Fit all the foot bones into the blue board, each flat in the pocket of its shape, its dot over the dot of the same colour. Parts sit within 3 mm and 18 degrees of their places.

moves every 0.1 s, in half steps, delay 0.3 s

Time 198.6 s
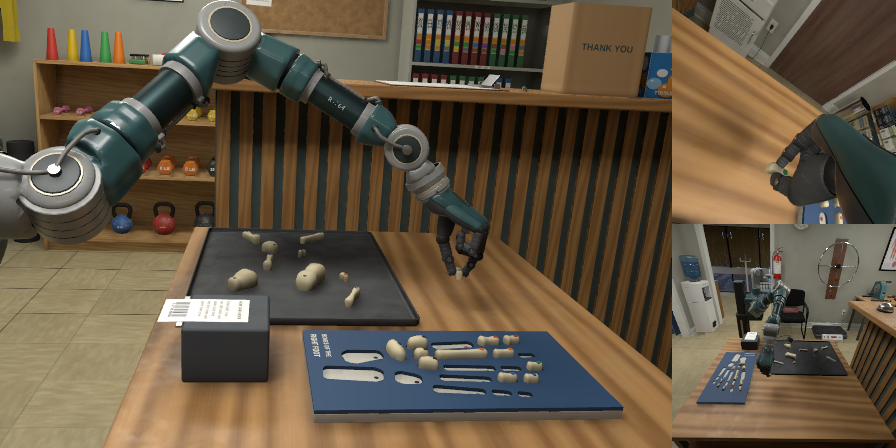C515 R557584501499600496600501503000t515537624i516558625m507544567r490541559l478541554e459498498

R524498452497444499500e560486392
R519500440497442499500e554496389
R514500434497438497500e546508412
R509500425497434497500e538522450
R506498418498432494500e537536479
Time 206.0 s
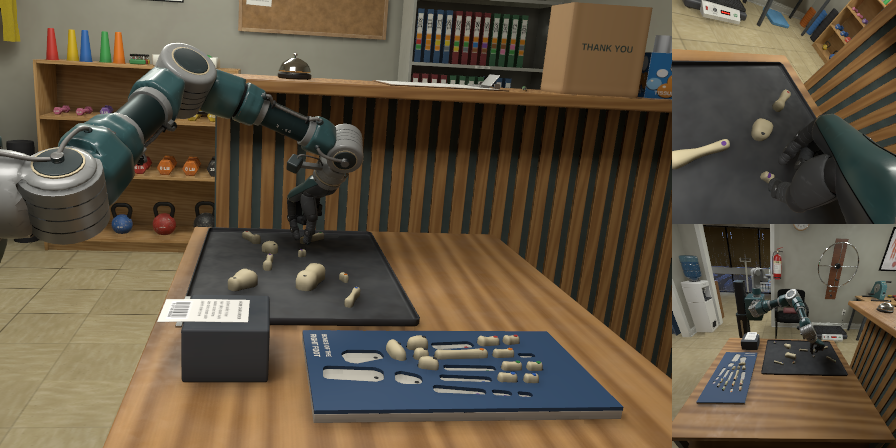C515 R486594567500600500437500578008t514530624i515564625m506543574r490541566l478540559e434516522

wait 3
R498498496
hold
R498498496
hold
hold
R500504500500494500500
R503510501499488498500
R502518499
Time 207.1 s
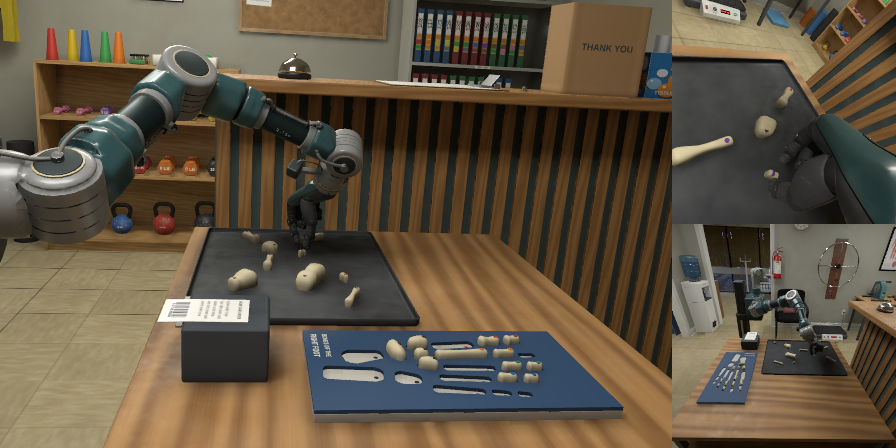C515 R486595567500600500437500578008t514530624i515564625m506543574r490541566l478540559e434516522

R499518498500496500500t500503500i500498500
R497514499t500505500i500496500
R497508499t500505500
R499504498t500505500i500496500
Rt500505500i500496500
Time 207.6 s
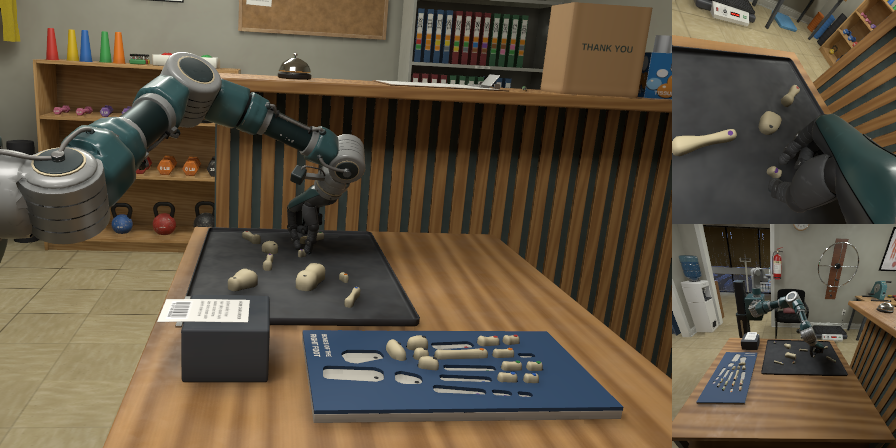C515 R486598567500600500433501574007t515532624i515563625m506543574r490541566l478540559e436520523

Rt500505500i500496500
Rt500502499i500498499
Rt501505498i501495498m500500497r500500498l501500498
Rr500500497
R497498497t501507498i501494498m500500497l501500497
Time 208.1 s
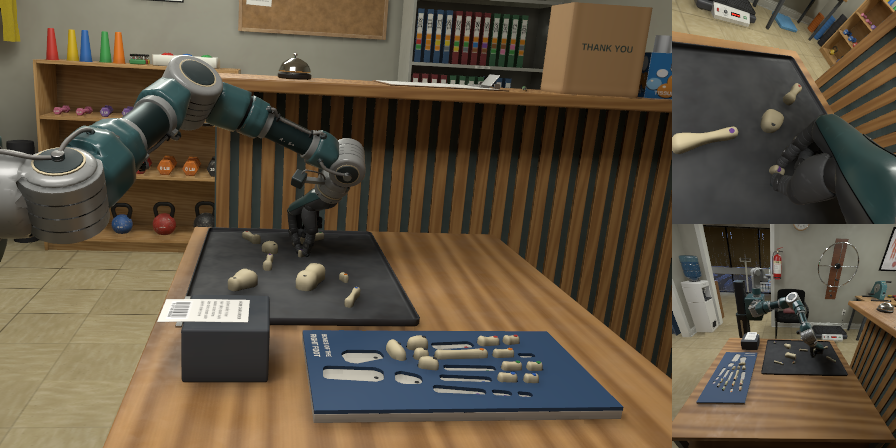C515 R486599567500600500433500574000t515537625i516559626m506543574r490541566l478540559e436520523

R497490497m500500497r500500497
R499480498m500500497r500500497l500500498
R500466496500502500500m500500497l500500498
R505456491500508500500e500476489
R519448477501520497500m500500498r500501498l500501498e500466485
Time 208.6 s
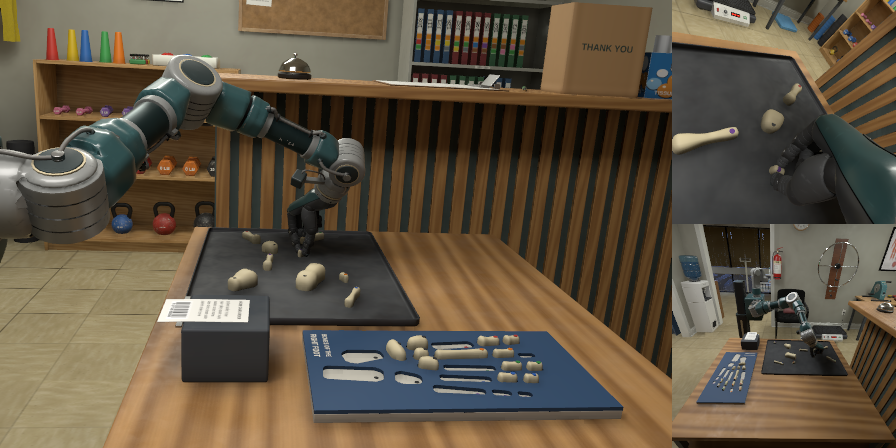C515 R486598567500600500433500574000t515537624i516558625m506544570r490540562l479540556e436519523

R536446462501534497500
R554454441503554497500
R569468425503570497500
R576484415502580495500e499476487
R577494413500582496500
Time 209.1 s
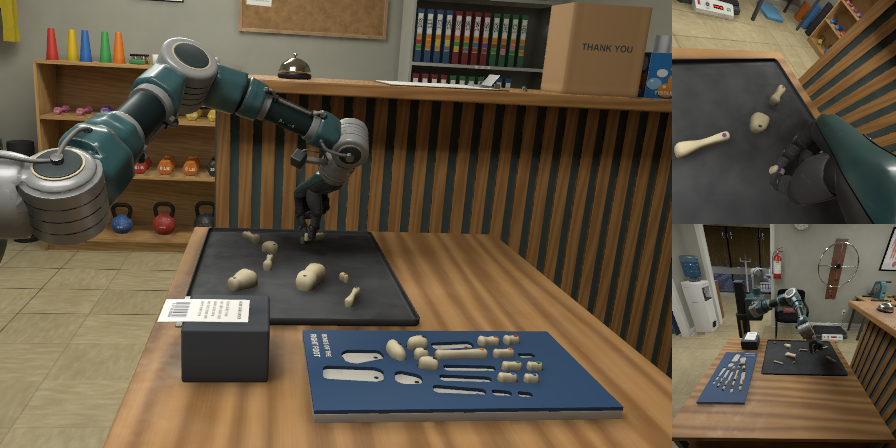C515 R492587562501600500447500585000t515537624i516558625m506544567r490541559l478541553e434510519

R575498409500582496500
R575498407500582494500
R570498407498582494500e499510507
R568498406498582494500e501514508
R567498404496584495500e505522511
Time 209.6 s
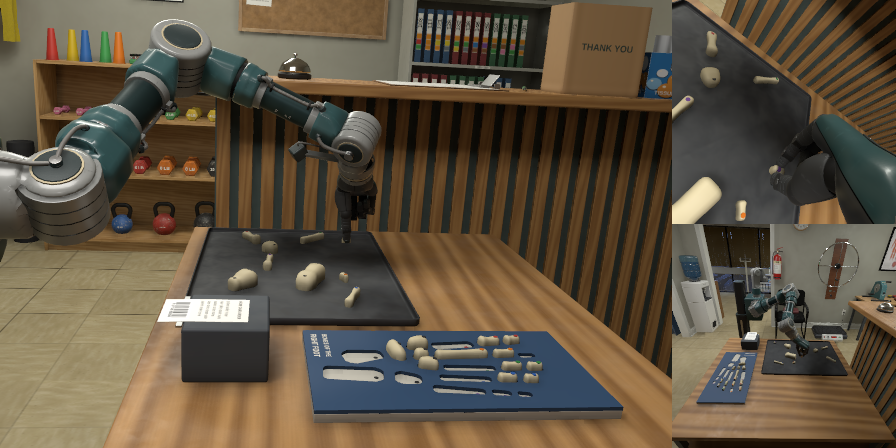C515 R512584540504600500517500599000t515537624i516558625m506544567r490541559l478541553e434507518

R564500403496584495500e508530514
R562500404496584495500e515536516
R562500402494582496500e522546517
R558498399494582496500e530554516
R556498398495584498500e540564514
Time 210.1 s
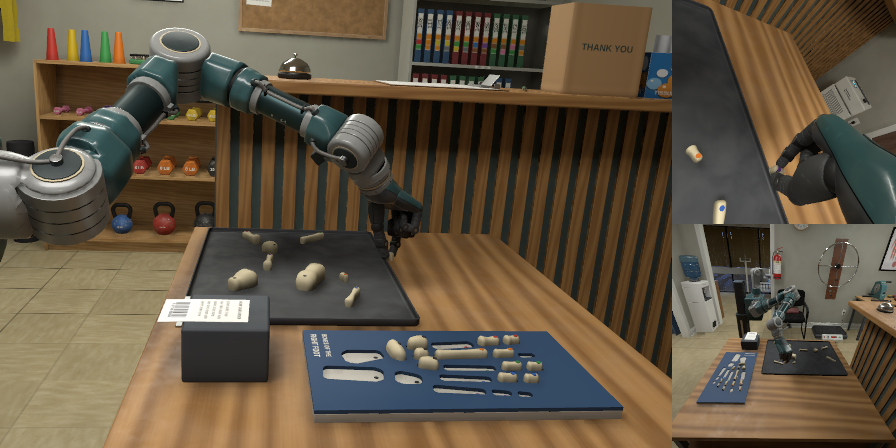C515 R530584515505600493579500561000t515537624i516558625m506544567r490541559l478541553e435511520

R555498396495584498500
R552500395493582499500
R550500394494582500500
R546500391494584502500
R546500389496584502500
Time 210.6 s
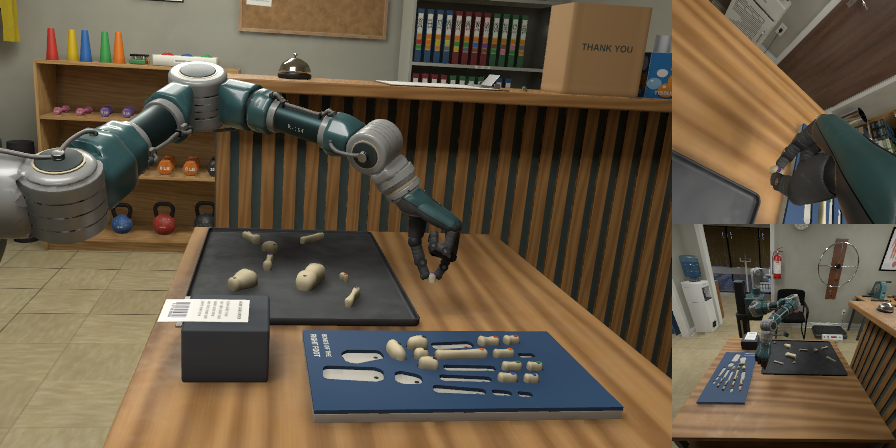C515 R545584489499599487600500490000t515537624i516558625m506544567r490541559l478541553e446528523

R542498386496584502500
R540498385496584502500e608540420
R535498384497584503500
R533498385499580503500
R528502389499576503500
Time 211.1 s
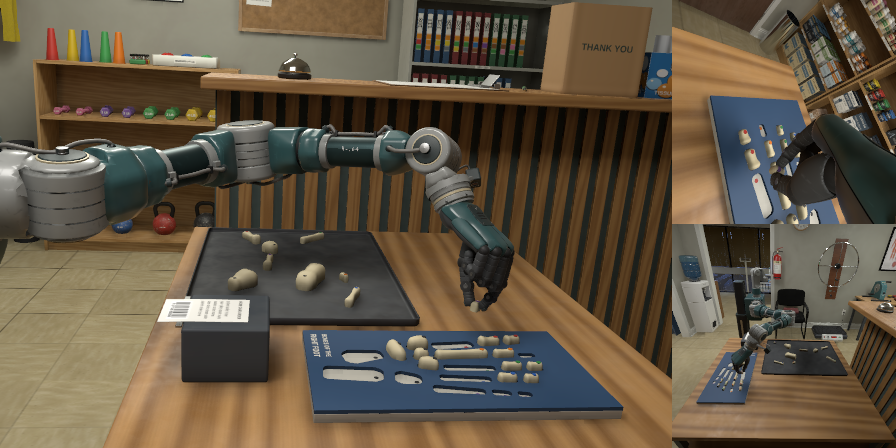C515 R557584460487598488566500425000t515537624i516558625m506544567r490541559l478541553e471545510

R521512407499562503500
R513524430499548503500
R506532461501528502500
R501534482502512499500
R498530496
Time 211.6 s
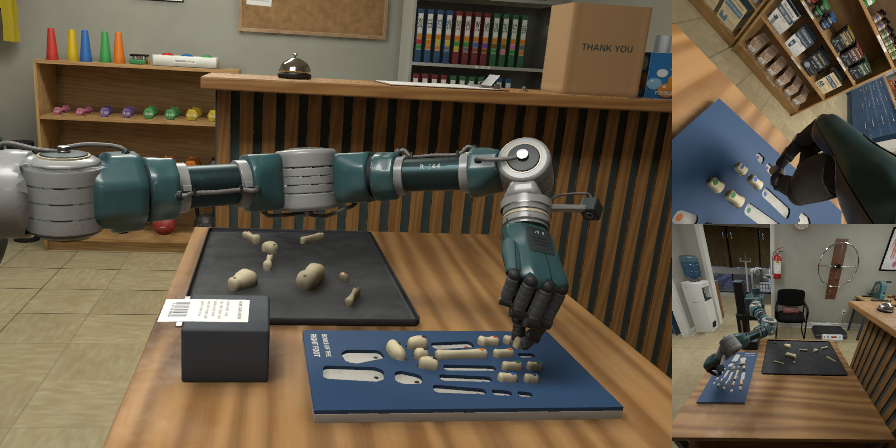C515 R565586434479598498507499400000t515537624i516558625m506544567r490541559l478541553e493548481

R497522499
R498512501500500500500
hold
hold
hold
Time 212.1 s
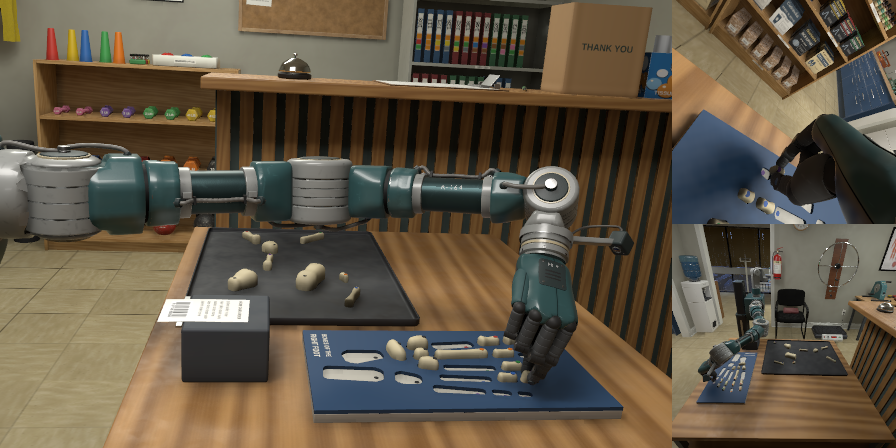C515 R566593430479598500498500400000t515537624i516558625m506544567r490541559l478541553e495549477

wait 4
R494506500500502500500
R492514501
R494514500
R496512500
R499506498
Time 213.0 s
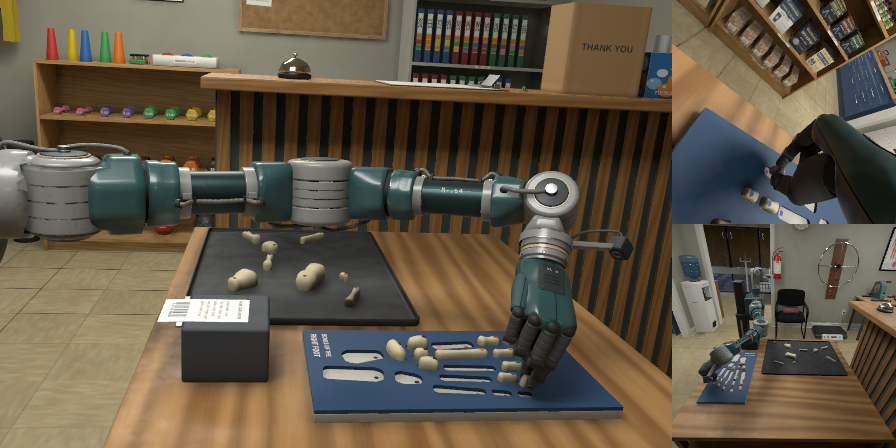C515 R565595430478598500497500400000t515537624i516558625m506544567r490541559l478541553e495549478

R499502498500500496500t501505499i501496499
R496500500500500478500t500502500i500499500
R488500503500500463500t500499500i500501500e467496574
R487498501498500468500t500499500
R491498499498500486500t501498500i500502500
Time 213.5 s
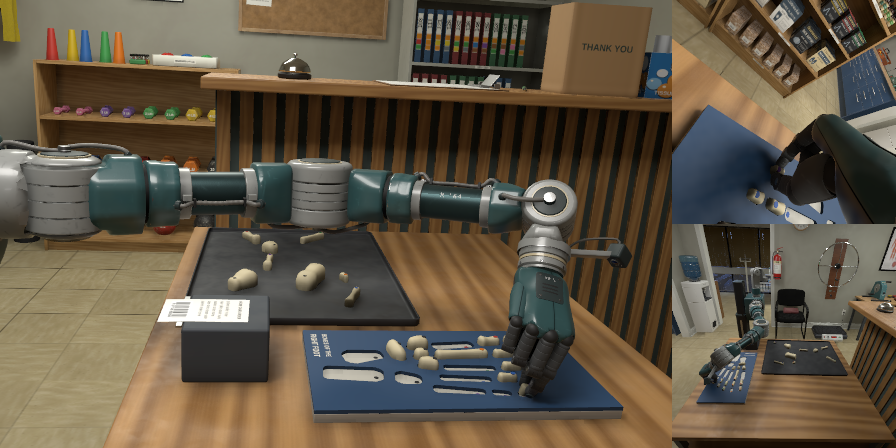C515 R566597430484599501496500400000t515537625i516559625m506544567r490541559l478541553e493550481

Rt500497500
Ri499502500
Rt500497500m500500502r500500502l500500502
Rm500499503r500500503
Rm500499504r500500503l500500503
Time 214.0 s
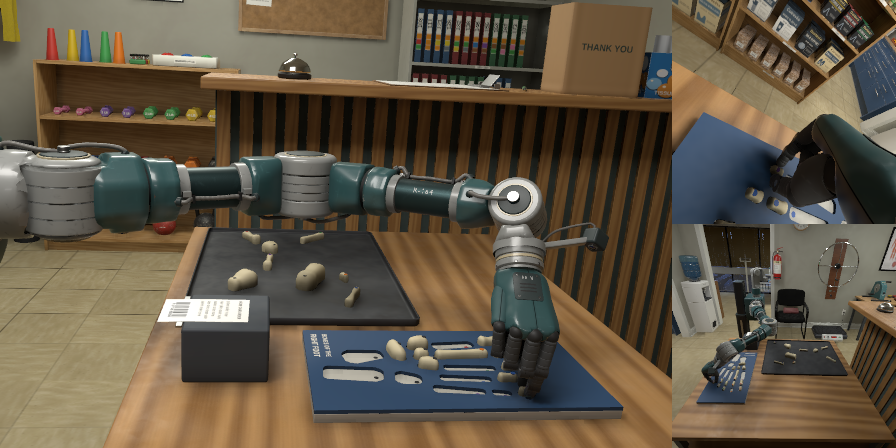C515 R565597430498600500496500400004t515534625i516561625m506544567r490541559l478541553e489549490

R497492499m500499504r500500503
R498484501m500500502
R496470502m500500502r500500502l500500502
R494460507500496500500t500499500i500501500m500501502r500500502
R484450524500484500500t500498500i500502500
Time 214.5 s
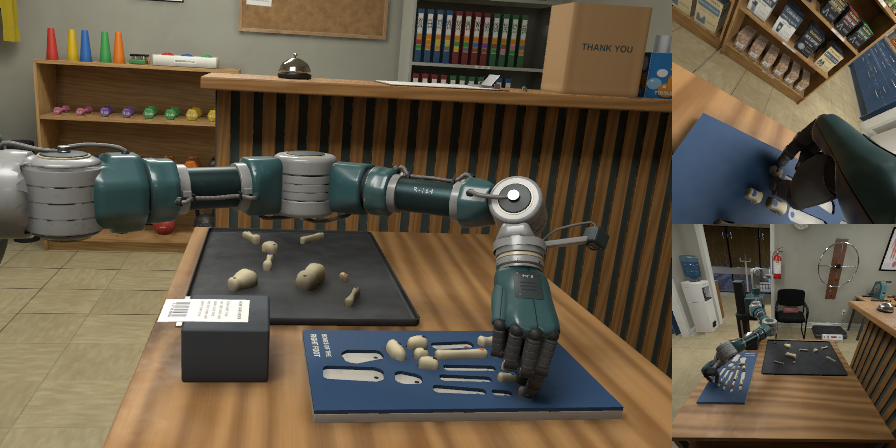C515 R565596430498600500496500400005t515532625i515562625m506543572r490541563l478541557e489549490

R472446548501472502500l500499501
R456460578500456504500r500499501e436480582
R444482601498440505500l501499501e414476597
R435496617498430505500
R431500623496428506500
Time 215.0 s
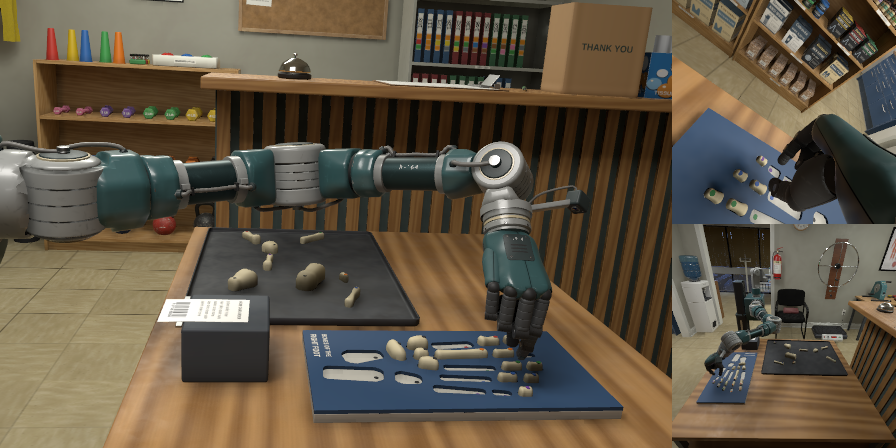C515 R560585440497600500516500401008t515530625i515564625m506544574r490541565l478540559e481545501

R431498623496428506500
R430500621496426506500e380468561
R432500620496426506500e382456545
R431500623493426505500e388458532
R431500623493426503500e390460521
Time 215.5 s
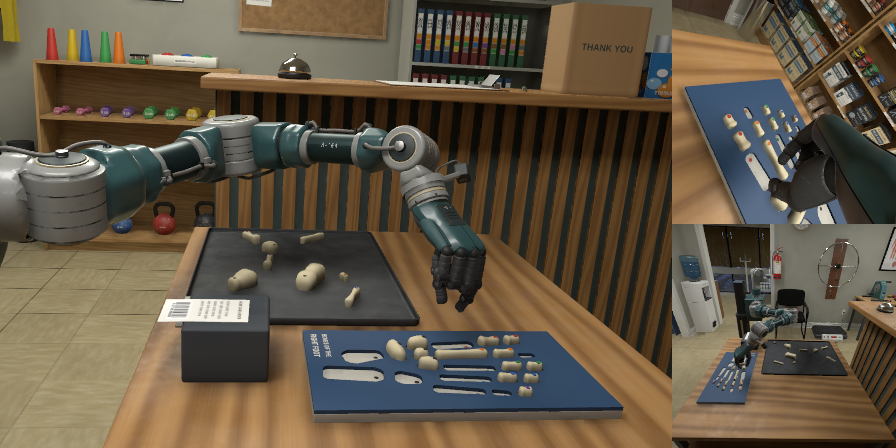C515 R540584475494600492577499436008t515530625i515564625m506544574r490540566l479539559e450539523

R430500621494428502500e394456511
R430500621494428502500e405454500
R430500621494426500500e413456492
R431500618494428500500e424460488
R434500613494430500500e436464485
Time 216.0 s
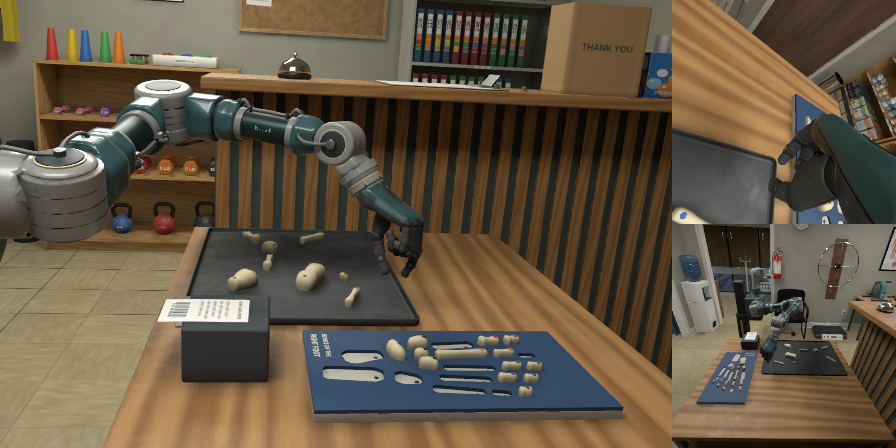C515 R525584504499599485600499490008t515530625i515564625m506544574r490540566l479539559e420527528

R446512595496442500500e458472487
R458530573497456499500e483468485
R474540543500472500500e500472489
R485536521500486500500e507490497
R493530505500494500500e509508505
